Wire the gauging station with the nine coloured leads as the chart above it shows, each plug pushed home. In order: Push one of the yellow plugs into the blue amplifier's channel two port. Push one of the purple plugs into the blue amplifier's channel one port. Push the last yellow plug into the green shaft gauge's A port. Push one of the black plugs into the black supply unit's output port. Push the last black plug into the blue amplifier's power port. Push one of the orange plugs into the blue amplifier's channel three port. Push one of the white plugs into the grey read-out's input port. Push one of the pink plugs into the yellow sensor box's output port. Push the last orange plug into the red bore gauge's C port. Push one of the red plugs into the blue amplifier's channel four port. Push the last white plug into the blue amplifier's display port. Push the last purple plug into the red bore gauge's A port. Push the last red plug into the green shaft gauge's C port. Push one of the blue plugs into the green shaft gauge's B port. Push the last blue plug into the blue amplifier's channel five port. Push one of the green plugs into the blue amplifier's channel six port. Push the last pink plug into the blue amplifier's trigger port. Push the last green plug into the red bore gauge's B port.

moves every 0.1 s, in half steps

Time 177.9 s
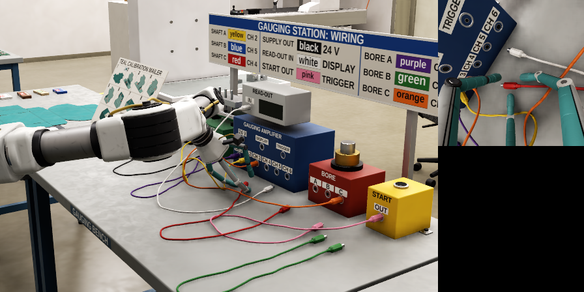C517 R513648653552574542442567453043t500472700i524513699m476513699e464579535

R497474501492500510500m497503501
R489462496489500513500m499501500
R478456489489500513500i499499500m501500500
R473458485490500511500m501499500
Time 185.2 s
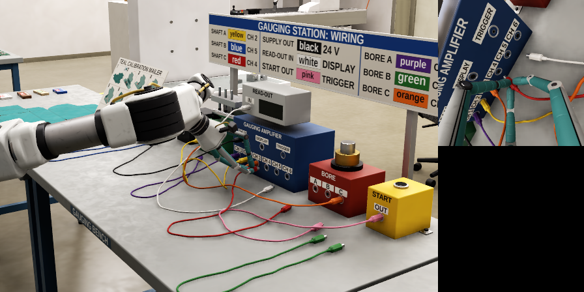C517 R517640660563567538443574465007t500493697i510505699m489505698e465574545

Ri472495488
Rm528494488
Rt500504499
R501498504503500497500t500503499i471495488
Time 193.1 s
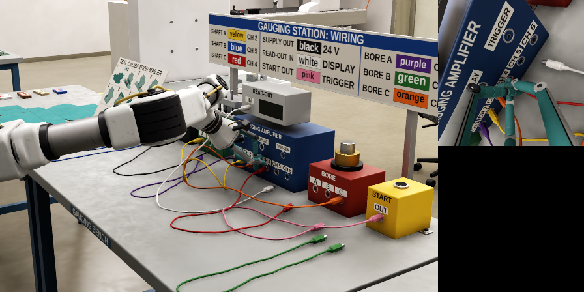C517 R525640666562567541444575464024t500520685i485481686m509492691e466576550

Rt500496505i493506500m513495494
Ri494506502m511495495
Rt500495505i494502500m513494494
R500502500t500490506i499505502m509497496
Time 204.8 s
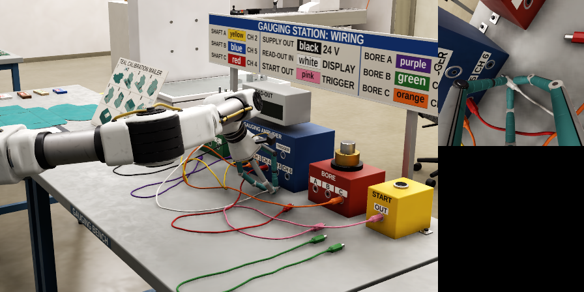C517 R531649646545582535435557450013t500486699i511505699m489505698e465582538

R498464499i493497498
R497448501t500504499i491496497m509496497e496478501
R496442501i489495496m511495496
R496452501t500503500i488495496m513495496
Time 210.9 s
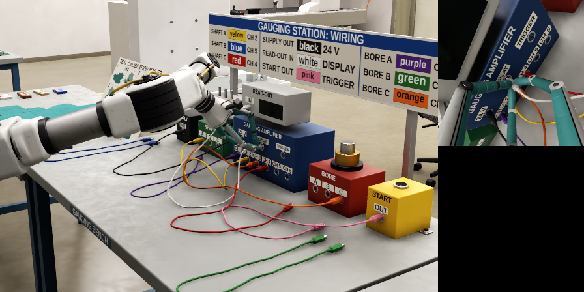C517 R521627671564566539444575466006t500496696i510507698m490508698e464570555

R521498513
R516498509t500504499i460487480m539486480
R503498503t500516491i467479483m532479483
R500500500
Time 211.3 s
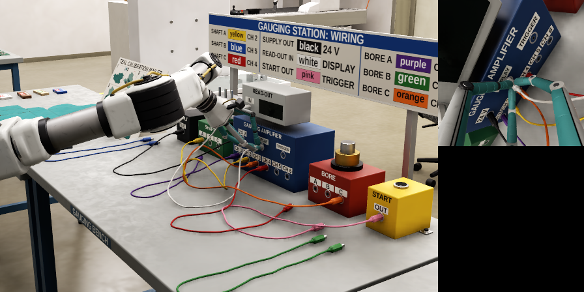C517 R522627672564566539443575466006t500498696i510508698m490508698e464570556

R496500499t500515492e500500494
Rt500513495i466481483m533480483e499498496
Ri466483483m533482483
Rt500514494
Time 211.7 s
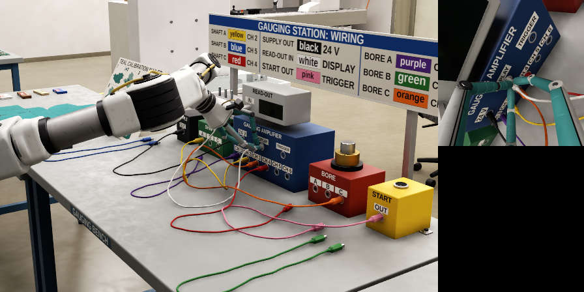C517 R522627671565566539444575466004t500498694i511505698m490506698e464569555

hold
hold
R497498501
Ri465484483m534483483
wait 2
Rt500514495i465485482m534484483
hold
R497498501
hold
Rt500509496i474489488m525489488
Rt500503499i492497497m508497497
R500498500t500499500i501500500m499500500
Ri501501500m499501500
Rt500498500i501501500m499501500
Rt500497500i501501500m499501500
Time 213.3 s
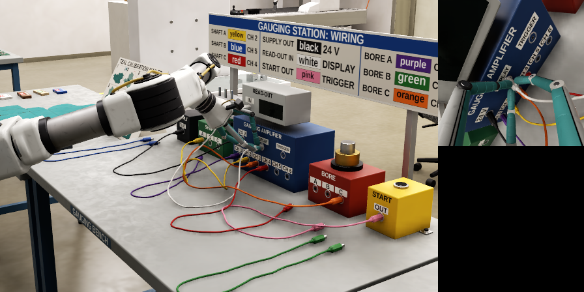C517 R522627671565565539444576466009t500496695i513507699m488508698e464569555

Rt500490502i505503500m495503500
Rt500482503i510506500m488506500
R497498501t500482504i510506501m489506501
Rt500488503m494503501
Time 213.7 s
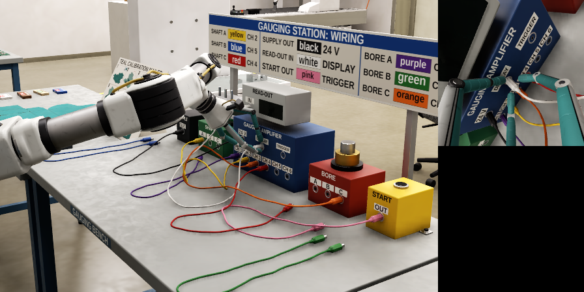C517 R522627671565566539444575466033t500482697i522512699m477513699e464569555

Rt500490503
Rt500488503
Rt500487503
Rt500486503
Rt500484503
Rt500483503
Rt500482503
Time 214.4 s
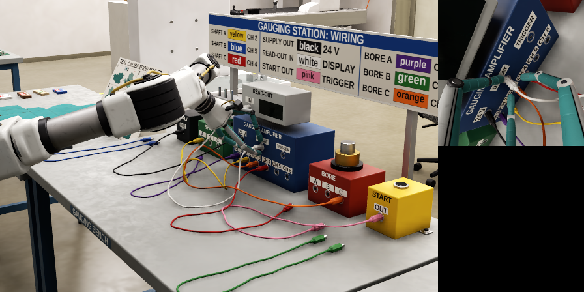C517 R521627671564566539444575466038t500478698i524513700m476514699e464569555

Rt500481503
Rt500480503
R503494505t500479503
R499492502t500478503
R493490496t500478504
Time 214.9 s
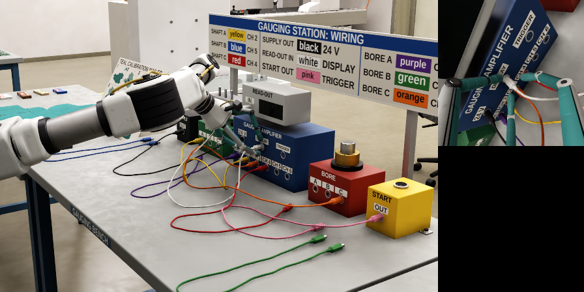C517 R521628670564566539444575466040t500476698i524513700m476514699e464569554

R484486484500498500500t500478504
R468484468498494499500t500480503
R453478453497488501500
R432468437495480503500t500493500
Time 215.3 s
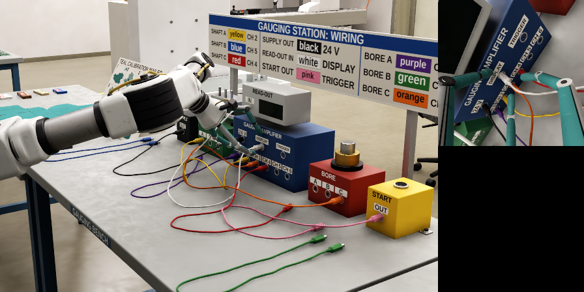C517 R516625665563566541445575463055t500454702i524513700m476514699e464568549

R415454427494474504500t500511499e479486398
R402436427492470506500t500516498
R396426440492468506500t500514498
R387426471492468506500t500507499
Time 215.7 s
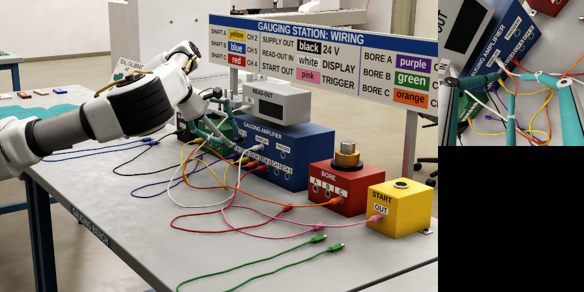C517 R503617655555569547449573454044t500469700i524513700m476514699e460565533

R384436508492468506500
R386456551492468506500e496472530
R396476585491468508500
R413500610492468506500
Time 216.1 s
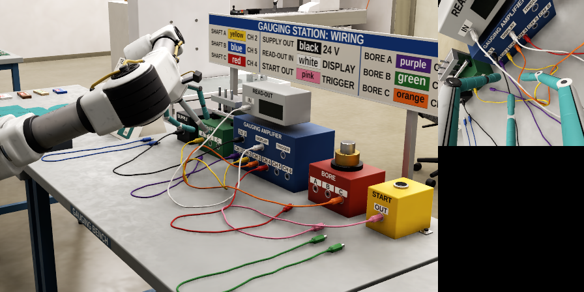C517 R482609662543573553457568441043t500472700i524513700m476514699e458561534

R432520623492468506500
R456540627492468506500
R477556627492468506500
R494568625492468504500e522552604
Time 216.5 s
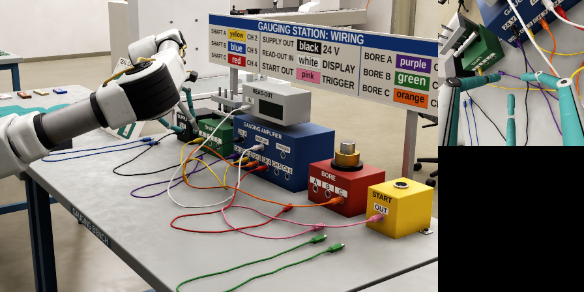C517 R475616682531577556467563430043t500472700i524513700m476514699e462563552

R508578623494468504500e519562601
R518586616494468504500
R526590606494468504500
R530586588494468504500
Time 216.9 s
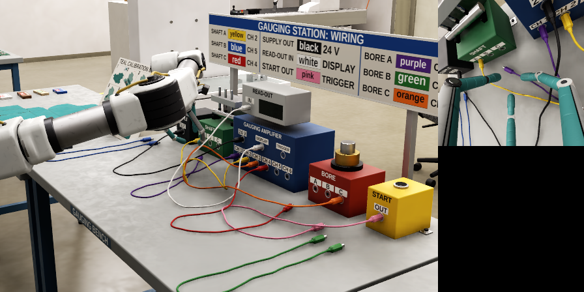C517 R477631701518580557478559423043t500472700i524513700m476514699e464573569

R530574569495470503500
R522552547497474503500
R513532530497478503500
R506514515
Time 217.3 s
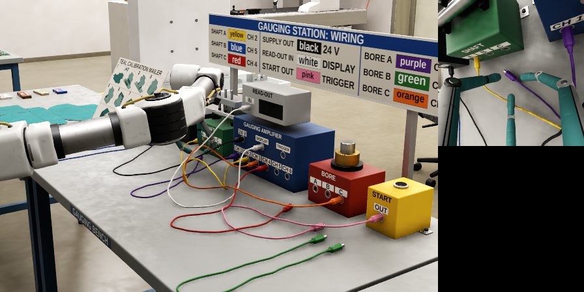C517 R480639709508582556488557418043t500472700i524513700m476514699e464584579

hold
hold
hold
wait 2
R500514513t500504500i497498500m503498500
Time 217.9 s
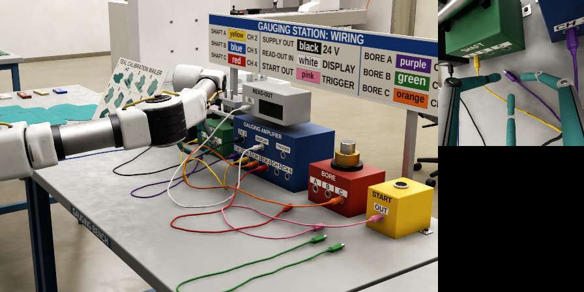C517 R480640709507582556490557418043t500472700i524513700m476514699e464585580

R501530523499502497500t500506500i495498500m504497500
R500544532i495498500m504497500
R500546532499504497500t500506500i495498500m504498500
R499538523t500505500i495497500m504498500
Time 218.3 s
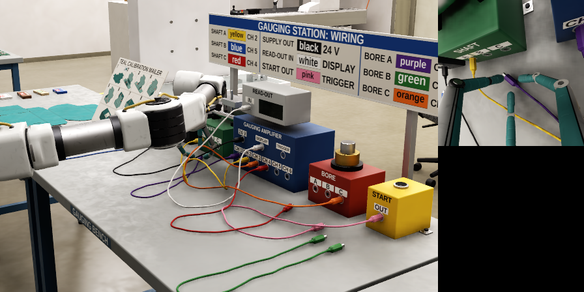C517 R481646713508583556489556418031t500478700i519511700m481511699e464588584

R499530515t500505500i496497500m504498500
R497520508t500505500i495497500m504498500
R497514501t500505500i495498500m504498500
R497514501500500500500t500505500i495499500m504499501
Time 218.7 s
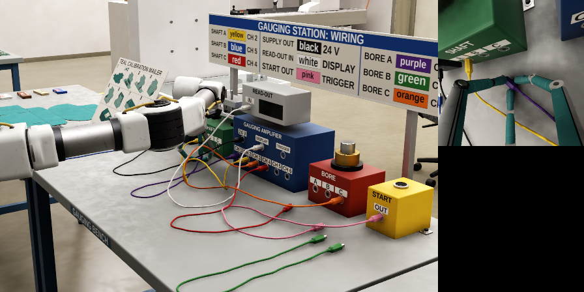C517 R481649715509582556489557418016t500485700i512506699m486506699e463590586

Rt500501500i496499501m504500501
Rt500504498i497499499m503500499
Rt500509497i491497497m508498497
Rt500510497i492498497
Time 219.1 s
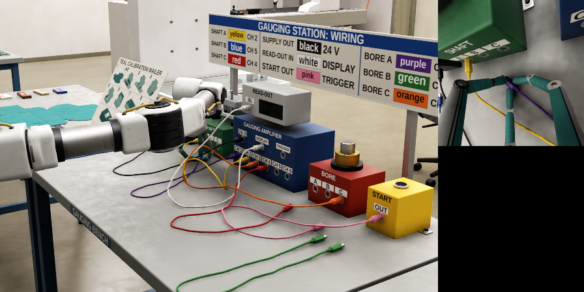C517 R481649715508582557489557419014t500485699i511504699m488505699e463590586

R497508501m507499498
R498500499m507498498
R498490499
R498474499
R498458499
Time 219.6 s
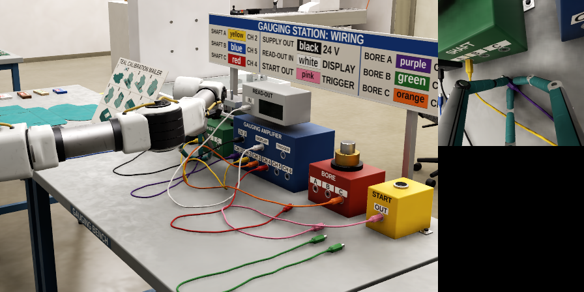C517 R481649715508582556489557419011t500490698i510505699m488505699e463590586

R496446501t500503499i490495496m510496496
R496446501i488494495m512495495
R496462501t500504499i487494495m513494495
R498480499t500505498i485495494m514495495
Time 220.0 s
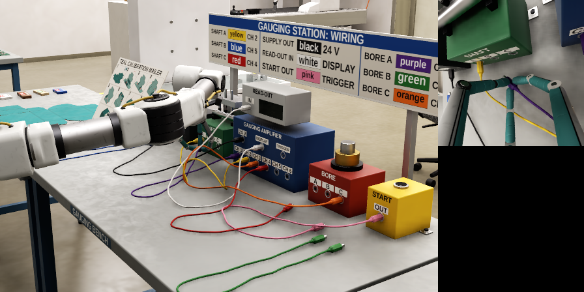C517 R481641715508582556489557418009t500490698i510504699m488505698e463586586

Rt500507498i484495494m515495495
Ri482494493m517494494
Ri481493492m518493493
Rt500506498
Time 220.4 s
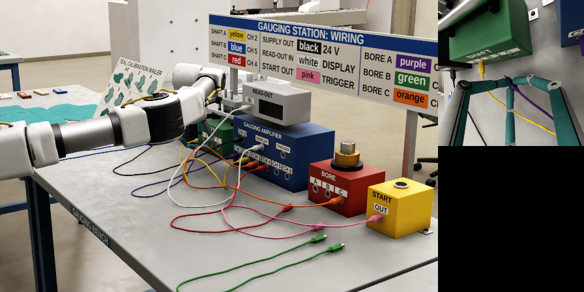C517 R481640715508582556489557418008t500492698i510504699m488505698e463585586

R492490493500502500500t500509496i478492490m522492491
R483478482501506498500t500510496i476491489m523491490
R472458463503510499500t500510496i475491489m525491489
R459440444503514497500i474490488m526490489
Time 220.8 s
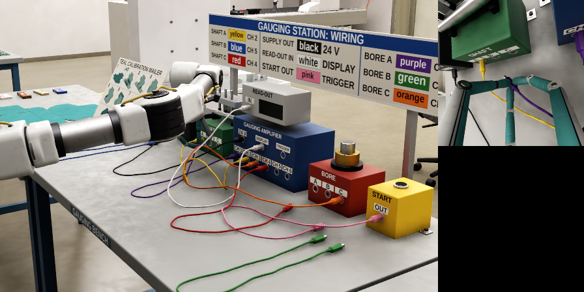C517 R479637712510582556487557419007t500493697i510504698m488505698e463583583

R453430425505518497500t500509497i474491488m526491489
R451424408505520497500i473491488e501428408
R453428394505520497500m527491488e499434396
R461434384503520497500i473492488
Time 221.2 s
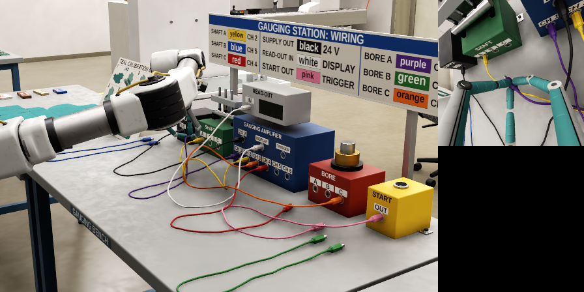C517 R474627701517580557481560422007t500494697i509504698m489505698e464572568

R468448375503520499500t500508498m527492489
R478456370503520499500
R488466365503520499500i473493488m527493489
R499472365503520497500t500507497
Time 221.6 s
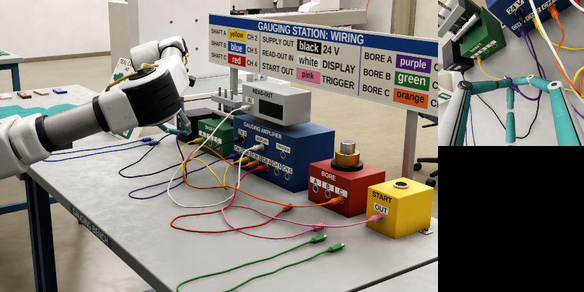C517 R470618678525578557472563427007t500494697i509505698m489505698e462565549

R511480365503520497500m526493489e478498370
R525488367503520497500t500506498i473493489e473510371
R540496372503520497500e470518376
R554506377503520499500m527493489e470534382
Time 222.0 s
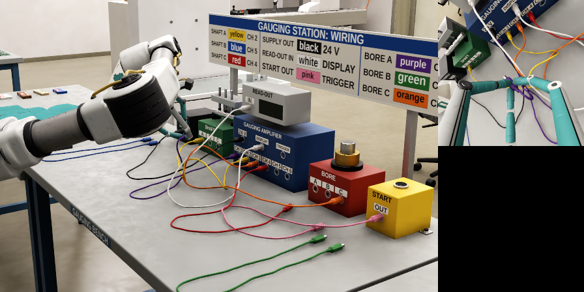C517 R474616656533576556465565433007t500494697i509505699m489506698e458566528

R564514384503522499500t500505498i472493488e468540388
R573520389503522497500m527494489e466544398
R580524398503522497500t500505499e467546409
R587530403503520497500i473493488e466546417
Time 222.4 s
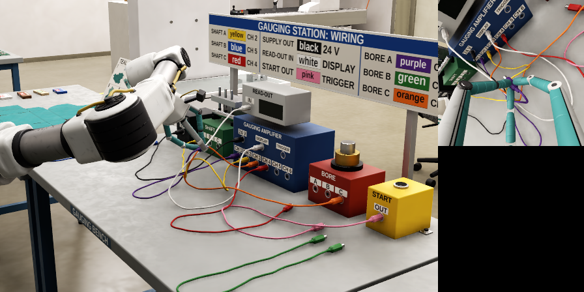C517 R486618638541574554458567439007t500494697i509505699m489506698e453572511

R592536408503520497500t500504499
R596542414503520497500i472493488
R599544419504522495500m528495489
R601546424504522495500m528495488
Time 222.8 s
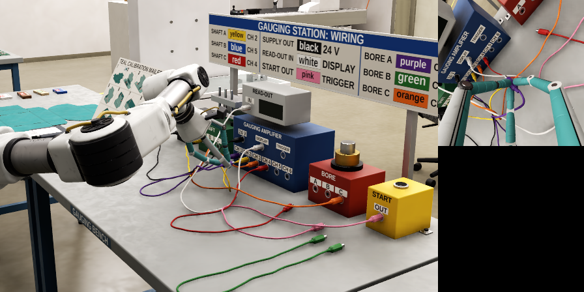C517 R503625623548572550453569445007t500494697i509506699m488505698e449579500

R602548428504522495500t500503499
R606548436505520497500m529495488e489528477
R611550451506520496500
R616550473504522495500
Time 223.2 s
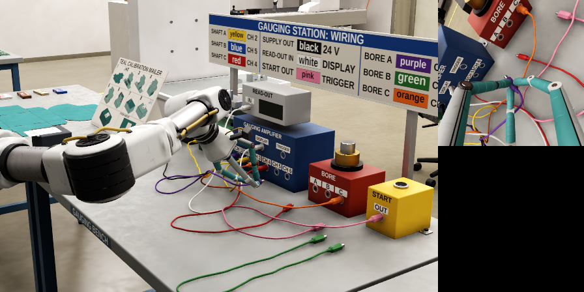C517 R518632613554570547449571452007t500494697i509506699m488506698e447584497

R612544499504522495500
R602532523504522495500
R584518534504520495500i472492487
R565508534504516495500
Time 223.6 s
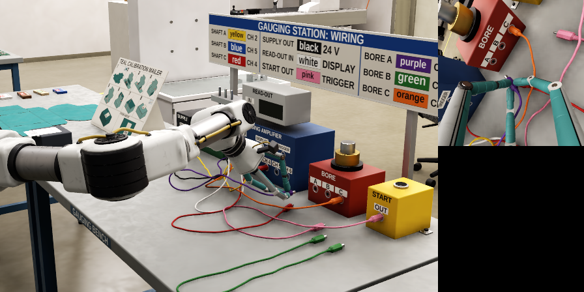C517 R538640613561568541444573461007t500494697i509507699m488505698e453585505

R543500529503512497500e524496542
R525498519m530496488
R513496511
hold
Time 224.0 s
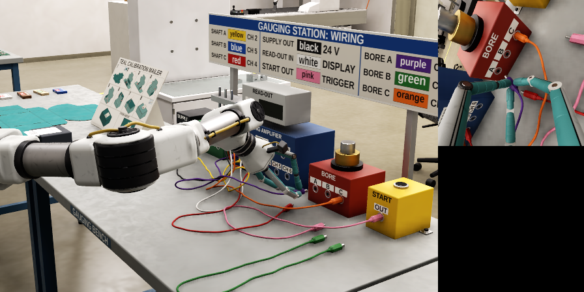C517 R545640617564567539443575465007t500494697i509507699m488505698e456584510

hold
hold
hold
hold
hold
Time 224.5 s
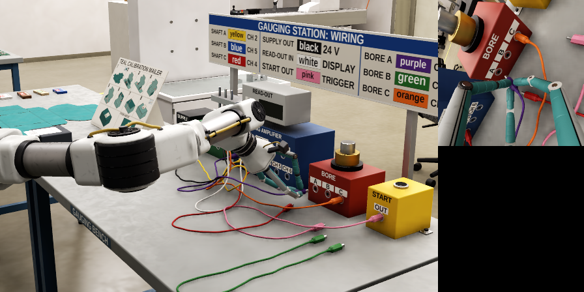C517 R545640617564567539443575465007t500494697i509507699m488505698e456584511

hold
R501496504503494497500
R506498506504488493500
R511498506505486491500
R515498507505486491500
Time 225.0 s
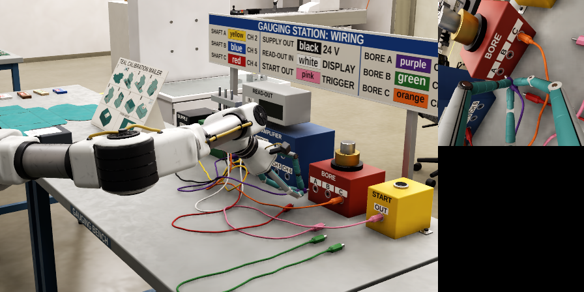C517 R546640618564564543447577464007t500494697i509507699m488505698e456586509

R520500515
R524504523
R523504525
R515502520
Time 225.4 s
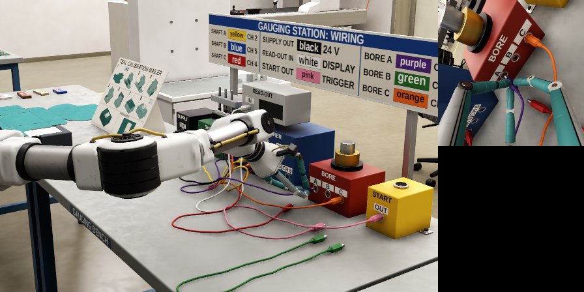C517 R550641621563562546450578463007t500494697i509507699m488505698e457587512

R507498511
R504498506
R506496506m529496488
R506496506
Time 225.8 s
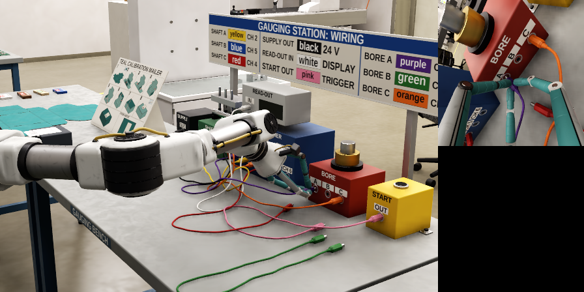C517 R551641622563562546450578463007t500495697i509507698m488506698e458588513

hold
R503496505i473490487
R501496504501500498500
hold
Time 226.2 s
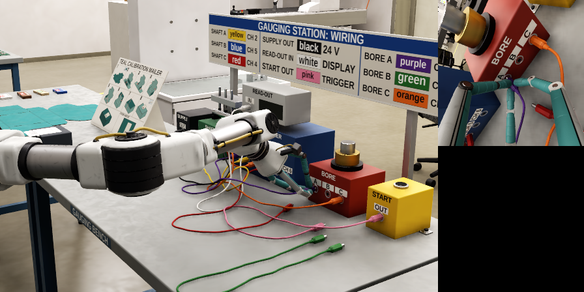C517 R552641622563562546450578463007t500495697i508508698m488506698e458588514

hold
hold
R501498504
R503496505t499508497i462483479m542488479
R504496506t499509496i460482477m544487477
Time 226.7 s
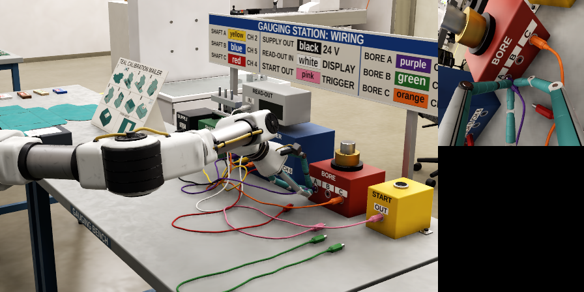C517 R552640622563562546450578463006t500496696i508507698m488506698e458588514

R506496508t499509497i459482477m544488478
R509496509t499508498i462484480m541491481
R515496513t499507498
R518496515t499506498i462484479m541491480
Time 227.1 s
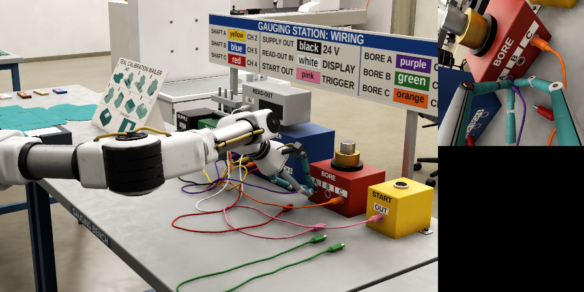C517 R553640623563562546450578463006t500498696i508508698m489507698e459588515

R520496517t499505498
R511498512t499505498
R501496504t500516491i468477482m533480483
R497498501
